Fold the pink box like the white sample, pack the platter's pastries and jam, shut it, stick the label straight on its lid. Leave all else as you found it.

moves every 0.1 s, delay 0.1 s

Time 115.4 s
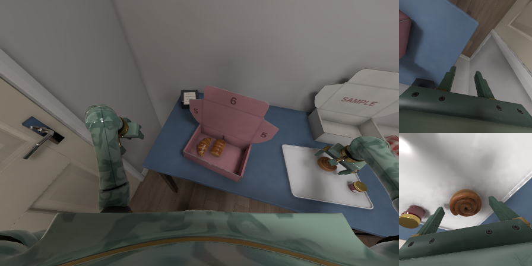C555 R659660314517598512444500583104e622585244 L430626330499594534400499498044e440613252 E500555

R500504500
hold
hold
R499499500500500500497
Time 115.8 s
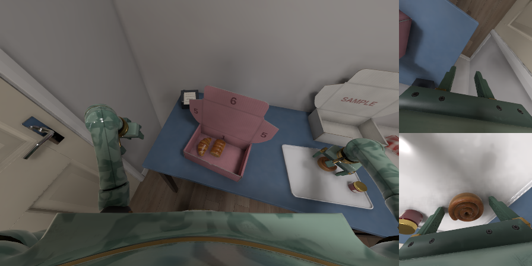C555 R659662314517598512444500583104e621586245 L430626330499594534400499498044e440613252 E500555

R500499500500500500496
R500500499
R500500499500500500497
hold
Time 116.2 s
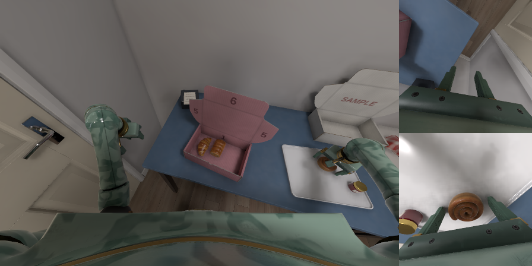C555 R659662314517598512444500583100e621586245 L430626330499594534400499498044e440613252 E500555

R500499500500500500497
hold
R500499500500500500497
hold
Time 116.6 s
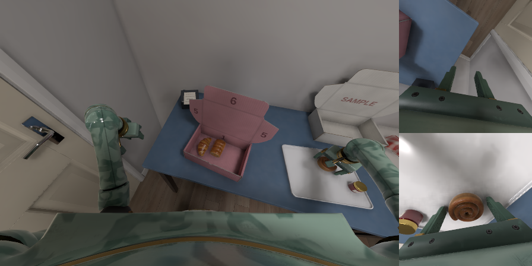C555 R659662314517598511444500583094e621586245 L430626330499594534400499498044e440613252 E500555

R500500500500500500497
hold
R499500500500500500497
hold
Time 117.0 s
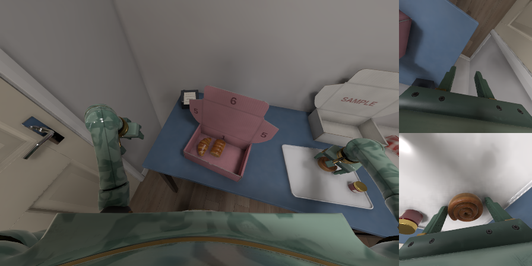C555 R659662314517598511444500583088e621586245 L430626330499594534400499498044e440613252 E500555

R500499499500500500497
hold
hold
R500500500
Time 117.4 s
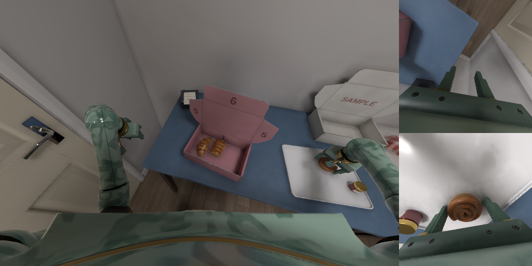C555 R659662314517598511444500583083e621586245 L430626330499594534400499498044e440613252 E500555

R500500500500500500497
R500499500500500500496
R500499500500500500508
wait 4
R499498500
R499496500
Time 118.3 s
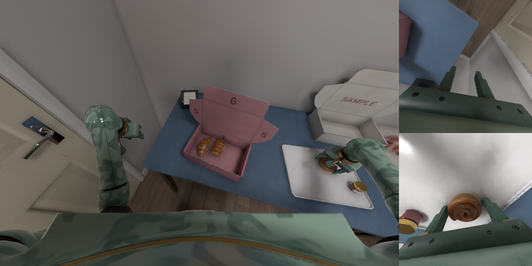C555 R659662314517598511444500583081e621586245 L430626330499594534400499498044e440613252 E500555

R500488499
R501478499
R501462500
R498450499
